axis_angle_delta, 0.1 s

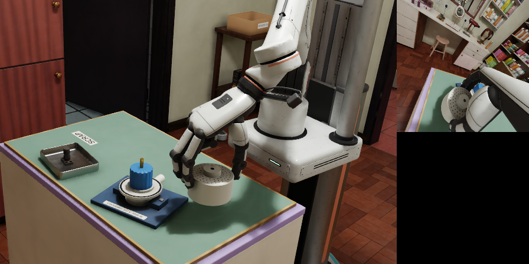R 566 254 120, 0 0 -100, 95 -30 0, 91, tips 22 10 177, 34 122 178, 9 122 178, -14 58 82, -30 58 75. Base. Camera 1233 981 671, -59 -69 -42, -78 62 8

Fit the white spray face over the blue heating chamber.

position: 1.8 -2.4 4.3; rotation: -0.08 0.17 -0.98 0.8; gripper: 7.6; thumb: 0.1 1.6 0.0; index: 0.0 -0.8 0.0; middle: 0.0 -0.8 -0.1; ring: -0.1 0.1 -0.2; little: 0.0 0.1 -0.1
base: 0.0 0.0 0.0
